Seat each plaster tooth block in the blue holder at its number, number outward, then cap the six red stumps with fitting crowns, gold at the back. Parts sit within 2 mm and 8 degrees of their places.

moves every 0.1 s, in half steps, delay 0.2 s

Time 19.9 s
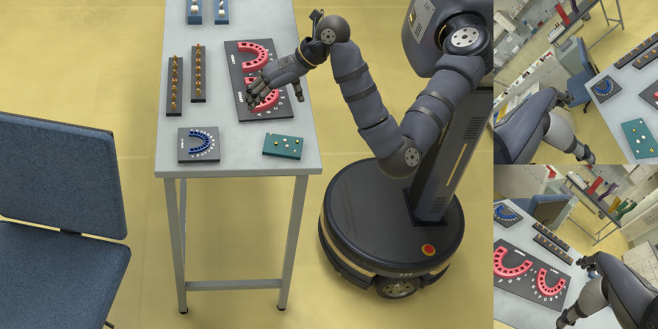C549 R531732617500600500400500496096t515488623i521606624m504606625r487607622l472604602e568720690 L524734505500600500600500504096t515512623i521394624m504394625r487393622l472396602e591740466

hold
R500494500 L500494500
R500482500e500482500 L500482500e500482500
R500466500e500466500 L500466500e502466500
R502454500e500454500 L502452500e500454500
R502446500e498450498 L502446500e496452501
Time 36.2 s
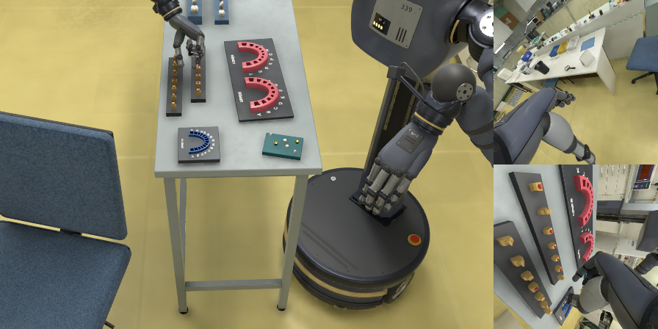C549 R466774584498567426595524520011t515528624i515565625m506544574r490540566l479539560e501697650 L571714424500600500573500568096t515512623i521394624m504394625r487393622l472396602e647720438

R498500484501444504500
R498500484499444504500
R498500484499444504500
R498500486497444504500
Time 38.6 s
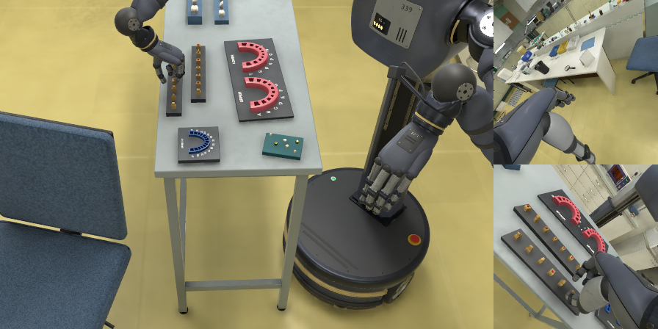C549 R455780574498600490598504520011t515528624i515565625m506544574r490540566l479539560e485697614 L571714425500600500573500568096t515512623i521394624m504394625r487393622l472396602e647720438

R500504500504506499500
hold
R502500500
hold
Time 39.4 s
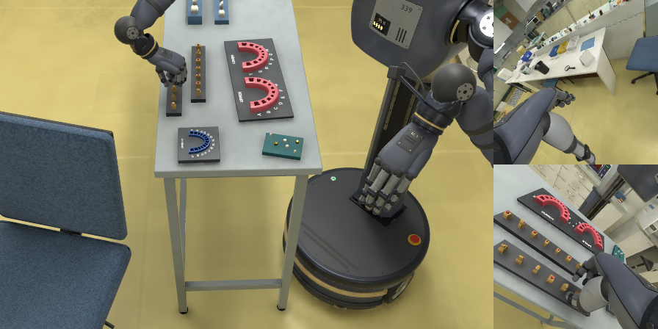C549 R456784574500600500600500505011t515528624i515565625m506544574r490540566l479539560e485700611 L571714424500600500573500568096t515512623i521394624m504394625r487393622l472396602e647720438

R501518504
R502516500
R500512500
R500506500
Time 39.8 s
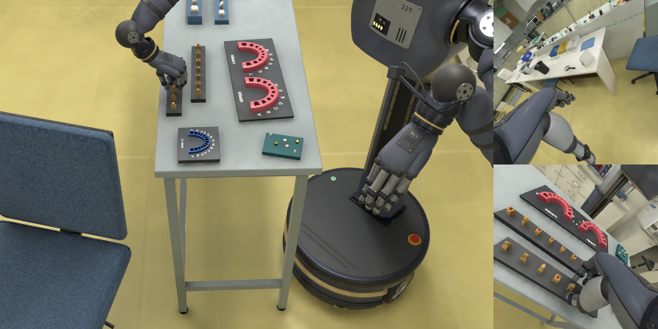C549 R456788576500600500600500505011t515528624i515565625m506544574r490540566l479539560e485702610 L571714424500600500573500568096t515512623i521394624m504394625r487393622l472396602e647720438

R500502500
hold
hold
Rt500504500i500497500
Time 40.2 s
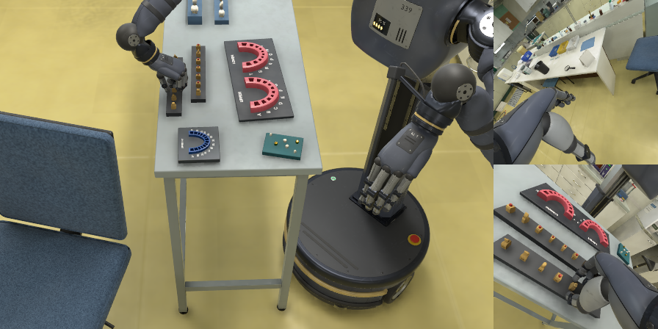C549 R456790576500600500600500505011t515528624i515565625m506544574r490540566l479539560e485703610 L571714424500600500573500568096t515512623i521394624m504394625r487393622l472396602e647720438

Rt500505500i500496500
Ri500496500
Rt501500500i500499500
Rt501508498i501492498m500500499r500500499l500500499
Rt500502500i500498500m500500501r499500500
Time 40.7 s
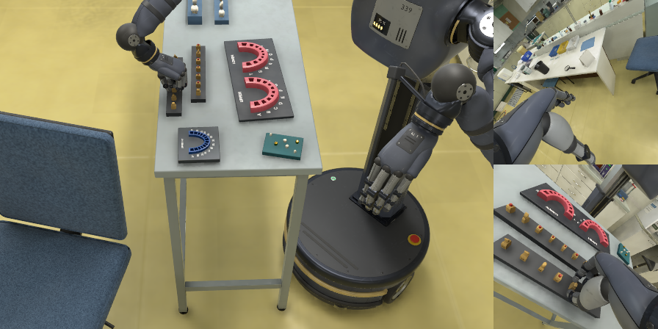C549 R456790576500600500600500505005t515533624i515561625m506544574r490540566l479539560e485703610 L571714424500600500573500568096t515512623i521394624m504394625r487393622l472396602e647720438

Rt500508498i501492498m500500499r500500499
Rt501518493i503482492m500500497r500500497l501500497
Rt503524490i505477489
R500498500t503520492i504480492m500500497r500500497
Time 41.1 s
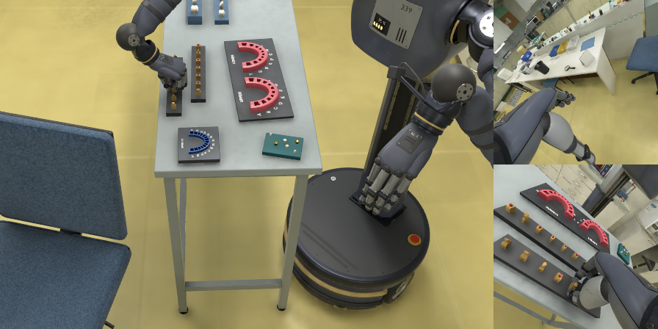C549 R456790576500600500600500505002t515534624i516559625m506544574r490540565l478539559e485703610 L571714424500600500573500568096t515512623i521394624m504394625r487393622l472396602e647720438

R500494500t503521492m500500497r500500497l501500498
R500486500m500500497l500500498
R500480502t502518493i500481492m500500497r500500497l500500498
R500484500t502516494i499483492m500500497r500500497l500500498
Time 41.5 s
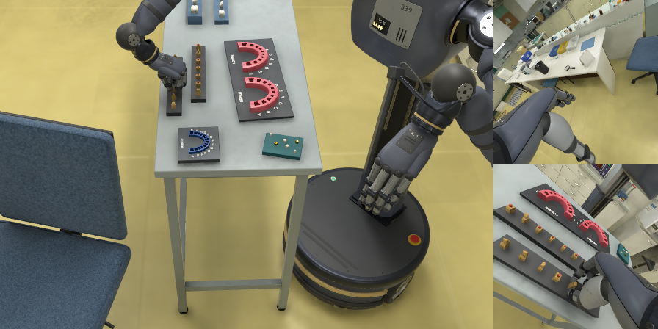C549 R456789576500600500600500505000t516536623i520559625m506544569r490540561l479539555e485703610 L571714424500600500573500568096t515512623i521394624m504394625r487393622l472396602e647720438

Rt502514495i500485494m500500497l500501498
Rt502513496i502486495m500500497r500501498l500501498
R500500500t502513496m500500497
Rm500501498l500501499
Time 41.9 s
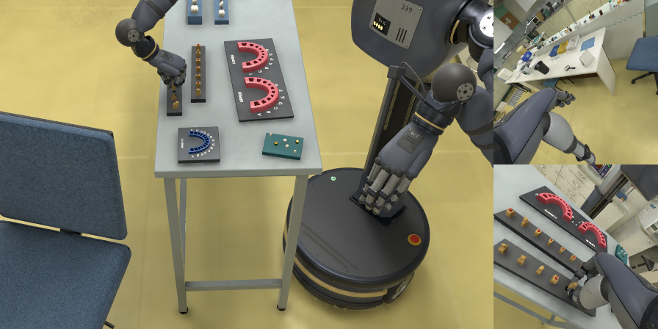C549 R456787576500600500600500505001t515535624i516559625m507544565r490540558l479540553e485701611 L571714424500600500573500568096t515512623i521394624m504394625r487393622l472396602e647720438

Ri502487495r499501499l500501499
Rt502513496i502488496
Rt502512496i502489496r500501499l500501499
Rt502510497i502490497r500502499
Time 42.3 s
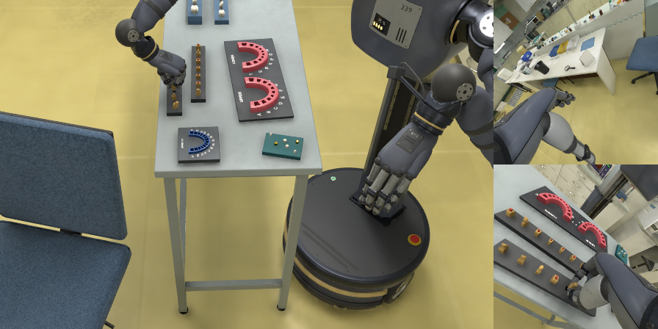C549 R456787576500600500600500505002t516535624i516559625m507545563r490541557l478541551e485701611 L571714424500600500573500568096t515512623i521394624m504394625r487393622l472396602e647720438

Rt501508498i501493498e503512509
Rt501506498i501494498e504520513
Rt501505499i500495499r500500501l501500501e506524515
Rt501504499i500496499m500500501l501499501e506524513
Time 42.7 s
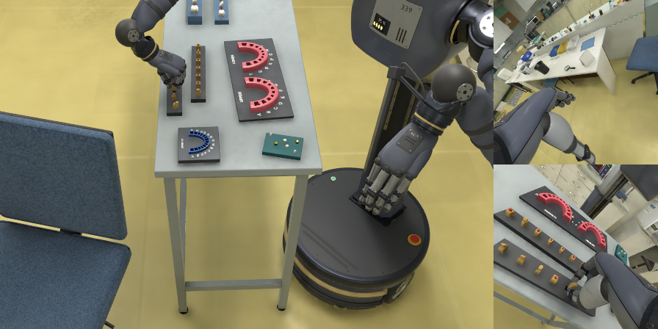C549 R456787575500600500600500505002t516535624i516559625m507545563r490543556l478542551e485702612 L571714424500600500573500568096t515512623i521394624m504394625r487393622l472396602e647720438

Rt500503499m500499502r500499502l501499502e504528511
Ri500496499m500499503r500499502e506528511
Rt500503499i500497499r500499502l500499502e508528511
Rm500500502e509528509
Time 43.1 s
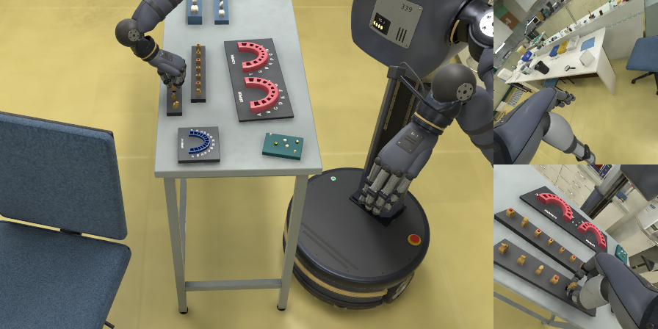C549 R456787576500600500600500505003t516534624i516560625m507544564r490542558l479541552e486708614 L571714424500600500573500568096t515512623i521394624m504394625r487393622l472396602e647720438

Rm500500502r500500502l500499502e509530507
Rt500502500e507528505
R500500498m500500502r500500501e508526503
Rt500503499e508526501
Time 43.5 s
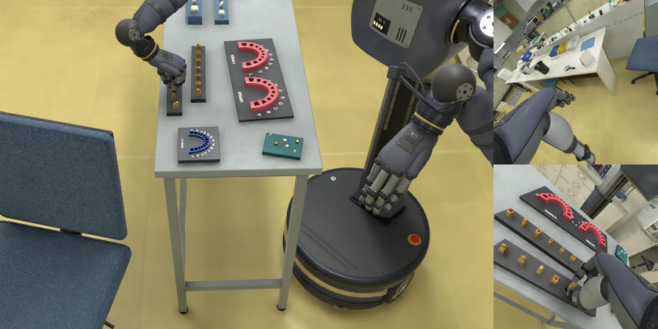C549 R456787576500600500600500505003t516534624i516560625m507544567r490542560l478540554e488714616 L571714424500600500573500568096t515512623i521394624m504394625r487393622l472396602e647720438

Rt500504499e510528502
Rr500500501e510530500
R502494500500506500500e509524505
R502482498499524504500
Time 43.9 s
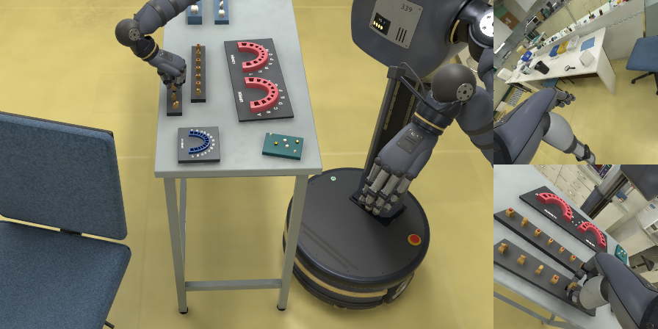C549 R456787576500600500600500505003t516534624i516560625m507544568r490542560l478540555e489720617 L571714424500600500573500568096t515512623i521394624m504394625r487393622l472396602e647720438

R503470496501540508500
R508460489502552514500
R514458478505556519500
R520458463507558521500
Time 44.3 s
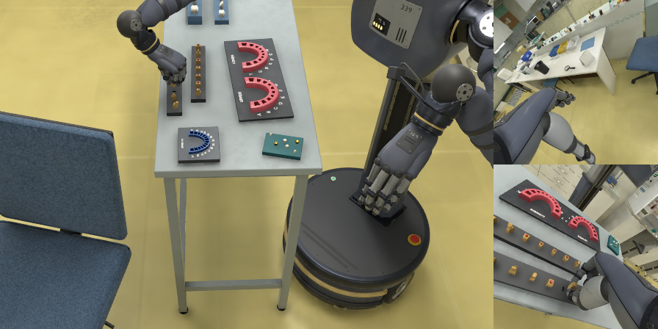C549 R456782575496600501599504484003t516534624i516560625m507544568r490542561l478540555e491721622 L571714424500600500573500568096t515512623i521394624m504394625r487393622l472396602e647720438

R527462445511558522500
R533472430511558520500
R535482420510558516500
R535490416507560509500
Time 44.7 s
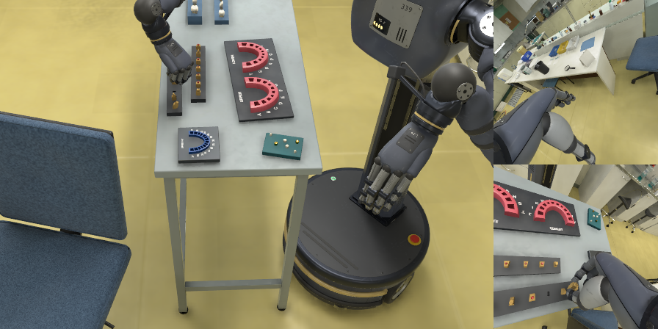C549 R460773566482598513581522446003t516534624i516560625m507544568r490542561l478540555e494717632 L571714425500600500573500568096t515512623i521394624m504394625r487393622l472396602e647720438

R535496418502560502500
R532500424494558497500
R528500434487558494500
R525502441481558493500
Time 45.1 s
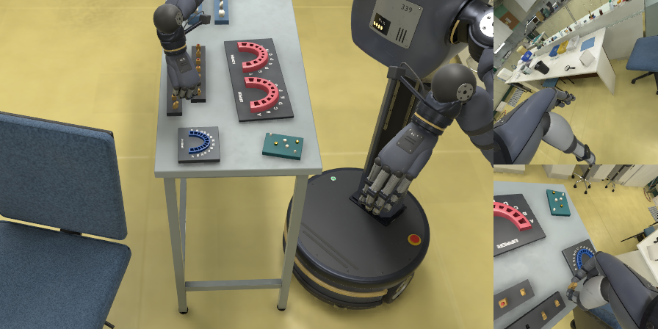C549 R468772549485596524549528418003t516534624i516560625m507544568r490542561l478540555e492718627 L571714424500600500573500568096t515512623i521394624m504394625r487393622l472396602e647720438

R524508449475558494500
R521514457472558496500e518520525
R517516466476552498500e521532519
R511516479486536500500e527554510
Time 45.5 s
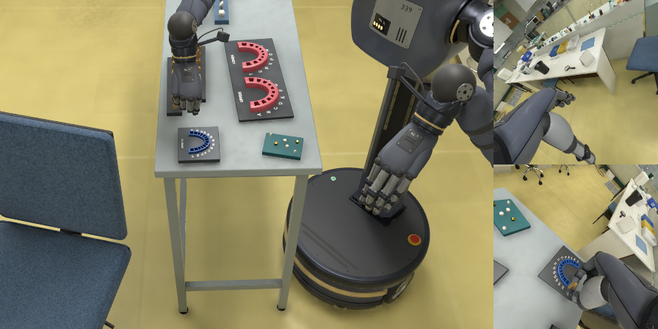C549 R474773536498599513510513401003t516534624i516560625m507544568r490542561l478540555e493721627 L571714424500600500573500568096t515512623i521394624m504394625r487393622l472396602e647720438

R506510485491520503500e540590490
R503510494496518501500e561618475
R500514502498520500500e565608472
R500514502498520500500e557584470
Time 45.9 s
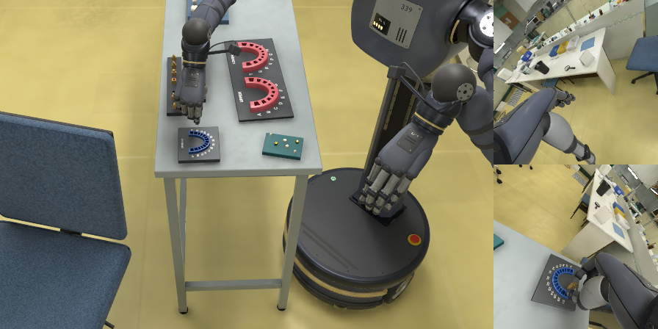C549 R476775530500600503486503401003t516534624i516560625m507544569r490542561l478540555e499734629 L571714424500600500573500568096t515512623i521394624m504394625r487393622l472396602e647720438

R502512498498518502500e554570468
R502518498498516502500e547558471
R500522500500512502500e538542478
R500516500502508500500e523522485
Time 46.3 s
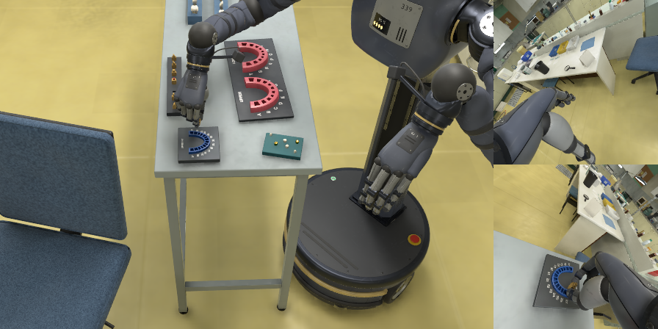C549 R476778531501600500471500404003t516534624i516560625m507544569r490542561l478540555e512753623 L571714424500600500573500568096t515512623i521394624m504394625r487393622l472396602e647720438

hold
hold
hold
R500508500496498501500e512508504
R502514502493496503500e522516503
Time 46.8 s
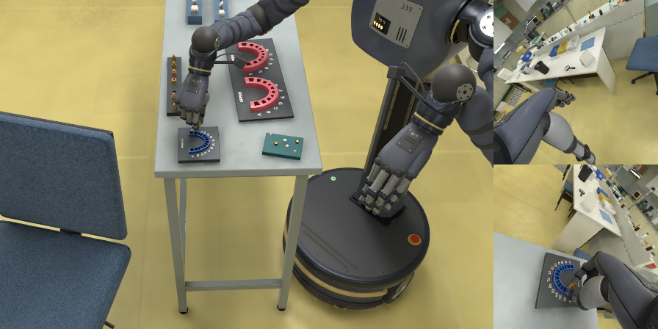C549 R476781531500600500466501406003t516534624i516560625m507544569r490542561l478540555e518759619 L571714424500600500573500568096t515512623i521394624m504394625r487393622l472396602e647720438

R502516502e525518498
R500514502e519516493
R500512500e516514490
R500508500e514512490
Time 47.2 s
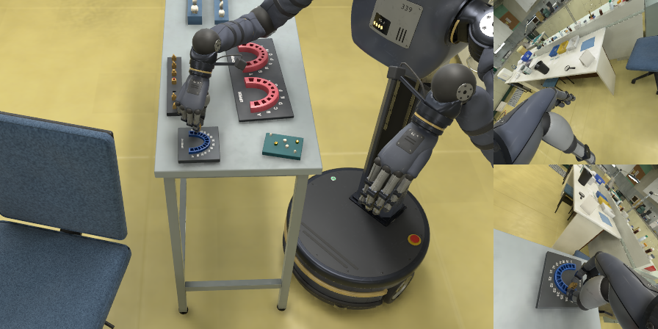C549 R476784531499600498468497405003t516534624i516560625m507544569r490542561l478540555e521762619 L571714424500600500573500568096t515512623i521394624m504394625r487393622l472396602e647720438

Re509508493
hold
R500500500
hold
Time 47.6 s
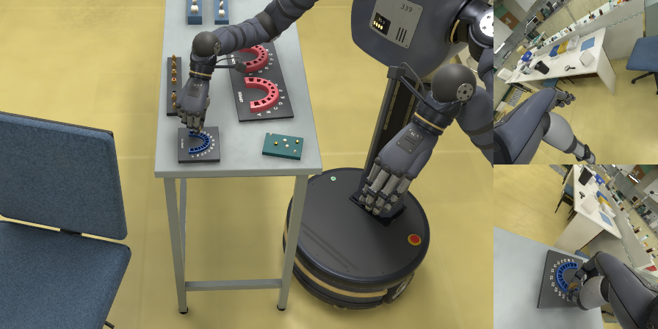C549 R476785531499600497468497405003t516534624i516560625m507544569r490542561l478540555e524764617 L571714424500600500573500568096t515512623i521394624m504394625r487393622l472396602e647720438

hold
R500502500
R500504500498500500500
R500506500
hold
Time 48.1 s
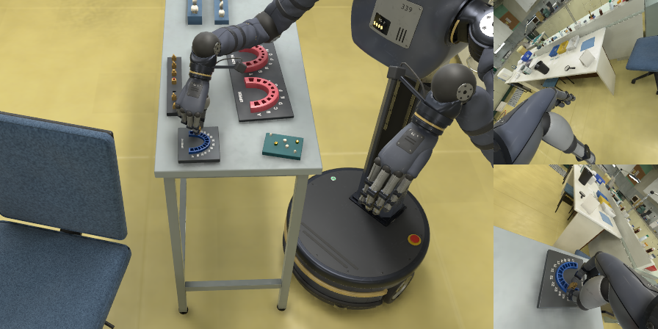C549 R476786531499600497468497405003t516534624i516560625m507544569r490542561l478540555e524764617 L571714424500600500573500568096t515512623i521394624m504394625r487393622l472396602e647720438

R500502500
hold
hold
hold
R502504500
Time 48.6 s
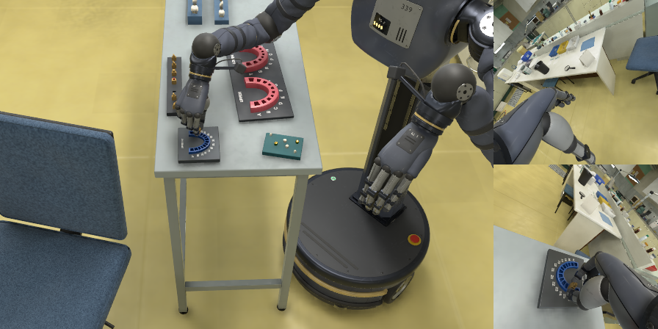C549 R476787531499600497468497405003t516534624i516560625m507544569r490542561l478540555e524764617 L571714424500600500573500568096t515512623i521394624m504394625r487393622l472396602e647720438

R500508500
R500508500
R500504500
hold
hold
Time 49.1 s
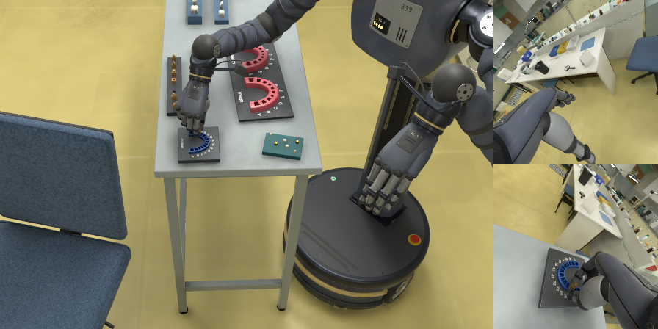C549 R476788531499600497468497405003t516534624i516560625m507544569r490542561l478540555e525765617 L571714424500600500573500568096t515512623i521394624m504394625r487393622l472396602e647720438

Rt499501500i500498500
Rt500499500i500499500
Rt500498500i500501500
Rt501497500i500503500
Rt500496500i499505500
hold
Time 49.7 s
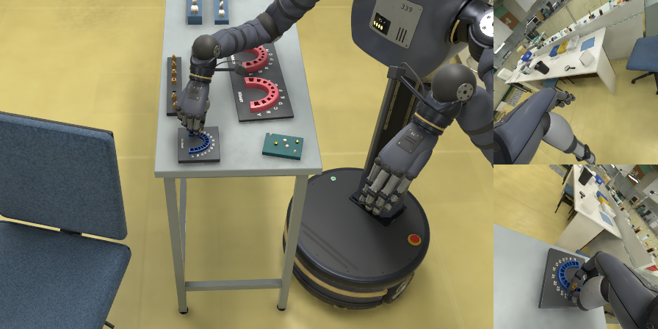C549 R476788531499600497468497405005t515532624i516561626m507544569r490542561l478540555e525765617 L571714424500600500573500568096t515512623i521394624m504394625r487393622l472396602e647720438

Rm500500502r500500502l500500502
Ri500501500r500499503l501499503
Rm500500502r500499503
Rm499500502r500499503l500500502
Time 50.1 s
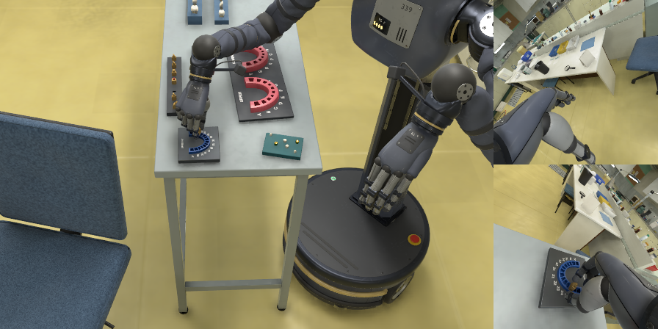C549 R476788531499600497468497405011t515529624i515565626m507544570r490541563l479540557e525765617 L571714424500600500573500568096t515512623i521394624m504394625r487393622l472396602e647720438

Rm499500502l500500502
Rm500500502
Rm500500502
Rm500500502
hold
R500492500
R500480500
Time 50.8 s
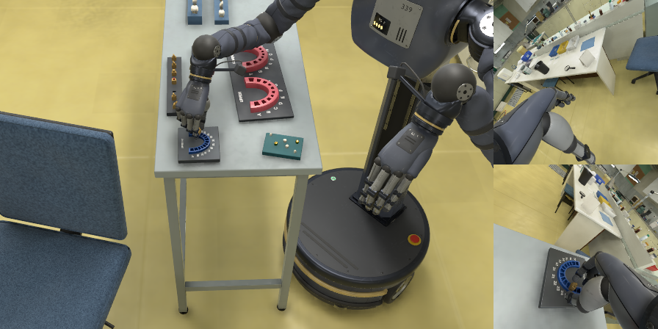C549 R476788531499600497468497405011t515529624i515565626m506543574r490540566l479539560e525765617 L571714424500600500573500568096t515512623i521394624m504394625r487393622l472396602e647720438

R500464500
R500450502
R500438502e488500474
R500426500e485498465
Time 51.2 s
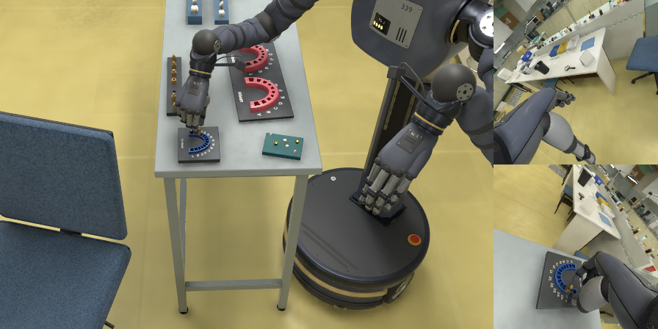C549 R476782531499600497468497405011t515529624i515565626m506543574r490540566l479539560e524764617 L571714424500600500573500568096t515512623i521394624m504394625r487393622l472396602e647720438

R502422498e472486471
R500420500e463478478
R500426500
R500432500
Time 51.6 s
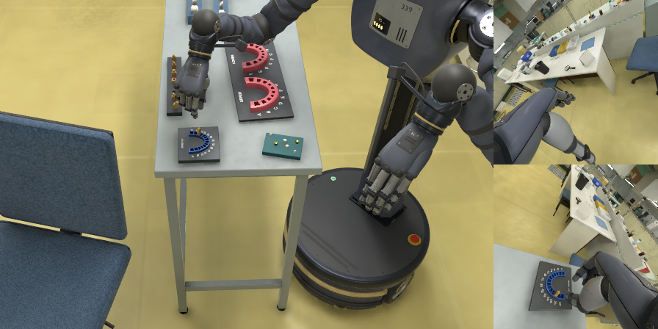C549 R476767531499600497468497405011t515529624i515565626m506543574r490540566l479539560e520762612 L571714424500600500573500568096t515512623i521394624m504394625r487393622l472396602e647720438

R500450500
hold
R500496500
hold
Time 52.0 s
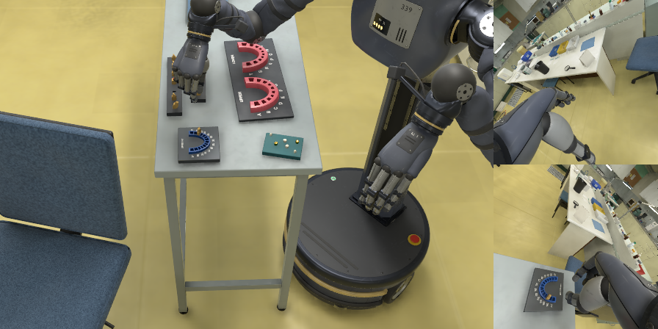C549 R476754531499600497468497405011t515529624i515565626m506543574r490540566l479539560e513758608 L571714424500600500573500568096t515512623i521394624m504394625r487393622l472396602e647720438

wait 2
R502500498498498500500
R505500495496496501500
R507500491491492503500
R510498485488488502500e509504507
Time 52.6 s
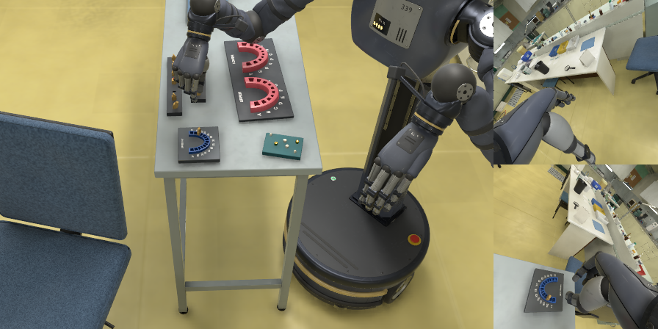C549 R476754530499600496469496405011t515529624i515565626m506543574r490540566l479539560e512758608 L571714424500600500573500568096t515512623i521394624m504394625r487393622l472396602e647720438

R513496482484486502500e508504511
R515494480479486503500e512508514
R520490477475484504500e516512515
R522488475473482506500e518512515
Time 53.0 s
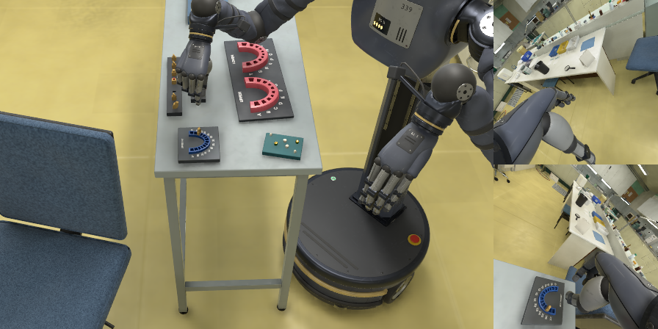C549 R479753527498599486478486404011t515529624i515565626m506543574r490540566l479539560e514759609 L571714424500600500573500568096t515512623i521394624m504394625r487393622l472396602e647720438

R524482473469482505500e522512517
R526478476463484504500e523512520
R524470477459486506500e527514524
R523464481457488505500e529514525
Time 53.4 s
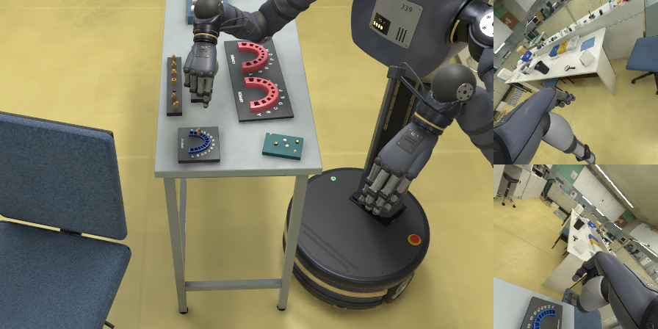C549 R483750520498593464491464407011t515529624i515565626m506543574r490540566l479539560e518761612 L571714424500600500573500568096t515512623i521394624m504394625r487393622l472396602e647720438

R521458485453492505500e531512525
R513452492451498505500e534514530
R506448501449504504500e536512530
R496444510447510504500e538512532
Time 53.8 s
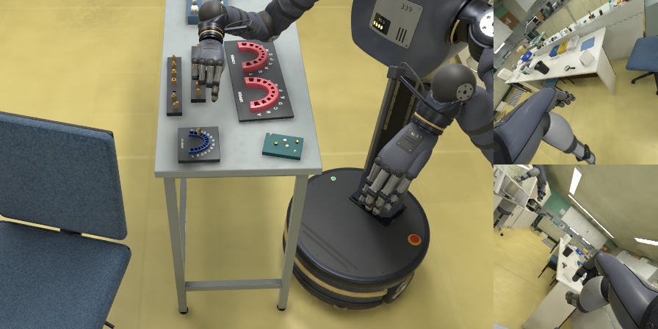C549 R488741515498576435499435424011t515529624i515565626m506543574r490540566l479539560e523764617 L571714424500600500573500568096t515512623i521394624m504394625r487393622l472396602e647720438

R484444522447518500500e540510532
R472448534450526496500e541508535
R460454547452534495500e543506535
R450464559457542491500e545504535
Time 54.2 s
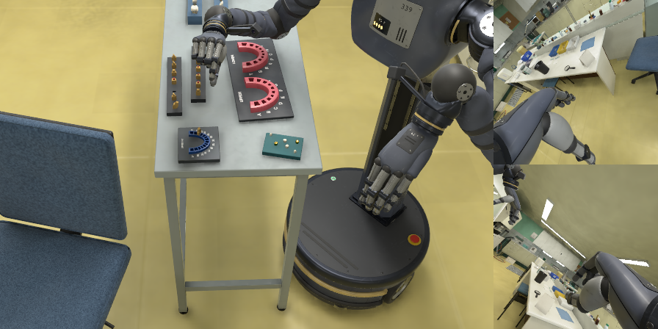C549 R486728518489547412495412454011t515529624i515565626m506543574r490540566l479539560e531766624 L571714424500600500573500568096t515512623i521394624m504394625r487393622l472396602e647720438

R438478571464548486500e545502535
R431496582471552481500e545500535
R427516594477558476500e547498536
R427540604486562470500e547496536
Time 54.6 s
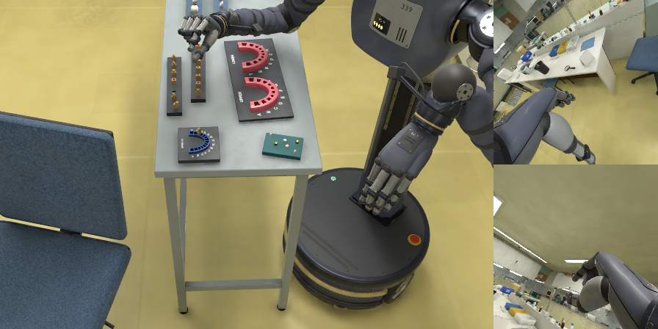C549 R471720534458521411475404489011t515529624i515565626m506543574r490540566l479539560e542766635 L571714424500600500573500568096t515512623i521394624m504394625r487393622l472396602e647720438

R434562611495562465500e547492538
R444584617504562458500e545488537
R457598623511560453500e543484535
R473604625514556448500e539484534
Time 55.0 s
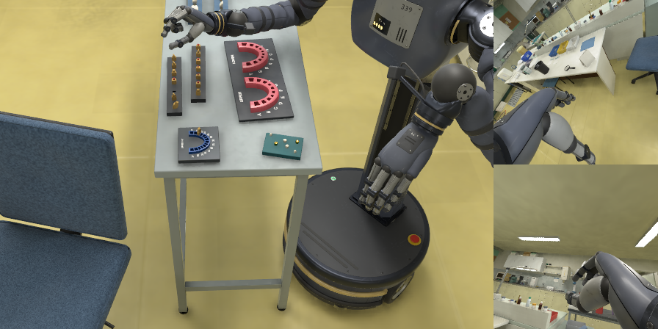C549 R457730555432528432454411509011t515529624i515565626m506543574r490540566l479539560e550765641 L571714424500600500573500568096t515512623i521394624m504394625r487393622l472396602e647720438

R489598624513550443500e532484529
R501576609505542442500t500499500e521488519
R506548590496532447500e509492509
R512526569487524453500e501498504
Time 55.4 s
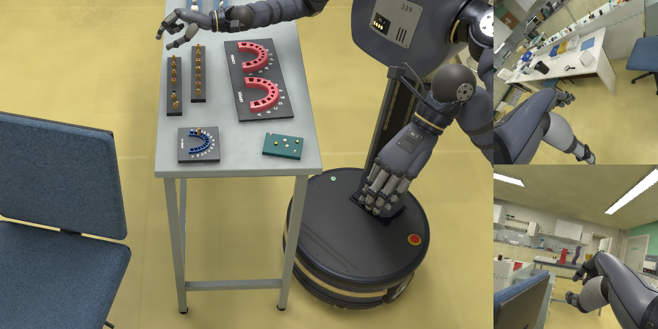C549 R452753583430561464430434525011t515529624i515565626m506543574r490540566l479539560e558761648 L571714424500600500573500568096t515512623i521394624m504394625r487393622l472396602e647720438

R517512549484516459500e498500502
R523506534484510461500e496500499
R531502525485504463500e494500499
R536500516485500463500e494500499
